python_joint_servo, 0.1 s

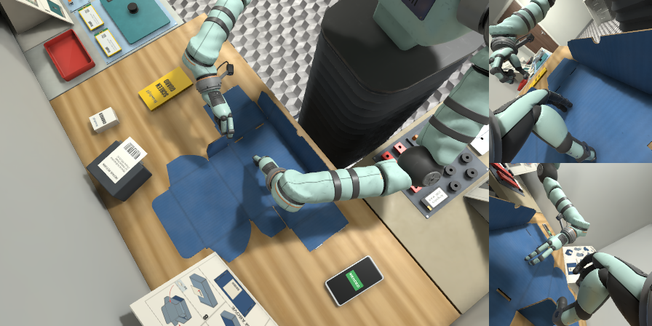R joints 47 23 -39 71 109 -55 -59, 535 16 99, 25 42 -87, 0 90 43, 30, tips 13 10 91, 13 69 91, 5 37 62. L joints 32 25 -19 78 95 -96 -36, 476 152 13, 1 -1 -100, -8 100 -1, 75, tips 13 5 104, 18 -82 106, 3 -82 104. Torso joints 310. Base. Camera 616 355 841, -11 -30 -95, -88 48 -5
right.servo_j([0.814, 0.406, -0.683, 1.248, 1.903, -0.964, -1.025])
right.gripper.move(0.030)
right.move_thumb(0.013, 0.010, 0.091)
right.move_index(0.013, 0.069, 0.091)
right.move_middle(0.005, 0.037, 0.062)
left.servo_j([0.555, 0.433, -0.333, 1.355, 1.660, -1.670, -0.635])
left.gripper.move(0.075)
left.move_thumb(0.013, 0.005, 0.104)
left.move_index(0.018, -0.082, 0.106)
left.move_middle(0.003, -0.082, 0.104)
torso.move(0.310)
base.move(0.000, 0.000, 0.000)

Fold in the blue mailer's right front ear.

right.servo_j([0.686, 0.477, -0.662, 1.442, 1.950, -0.975, -1.011])
right.move_index(0.012, 0.069, 0.092)
right.move_middle(0.005, 0.037, 0.063)
left.servo_j([0.552, 0.422, -0.338, 1.322, 1.638, -1.658, -0.662])
left.gripper.move(0.074)
left.move_thumb(0.013, 0.004, 0.104)
left.move_index(0.018, -0.083, 0.106)
left.move_middle(0.004, -0.082, 0.105)
torso.move(0.309)
